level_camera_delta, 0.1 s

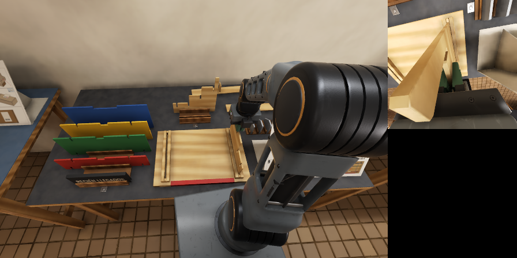R 177 542 403, 0 100 6, 100 0 5, 6. Base. Camera 720, 0 81 58, 100 0 0

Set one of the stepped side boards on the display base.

R500505500498500500494
